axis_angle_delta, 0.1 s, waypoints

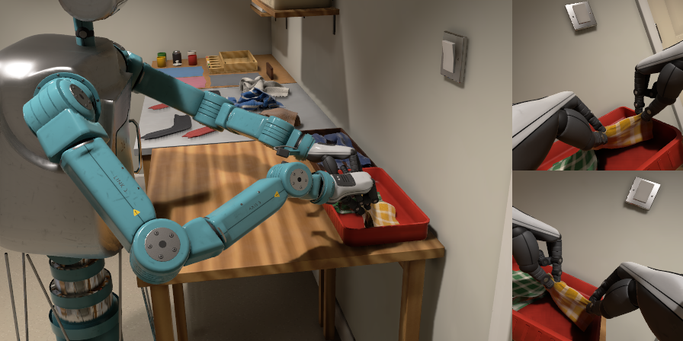R 657 -157 81, 40 40 -82, 90 -1 43, 0, tips 15 38 126, 18 52 126, 7 45 64. L 659 -66 84, 39 -41 -82, -90 2 -43, 0, tips 12 -37 125, 17 -51 126, 7 -45 64. Base. Camera 368 -1234 603, 5 93 -37, 100 -7 -3

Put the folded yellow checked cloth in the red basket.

right position: -0.5 0.1 -0.6; rotation: 0.00 0.81 0.59 1.3; thumb: 0.1 1.3 -0.4; index: 0.1 -0.9 -0.3; middle: 0.0 -0.1 0.0
left position: -0.6 0.0 -0.6; rotation: 0.01 0.70 0.71 0.3; thumb: 0.3 -1.0 -0.3; index: 0.2 1.0 -0.4; middle: 0.0 0.0 0.0
base: 0.0 0.0 0.0
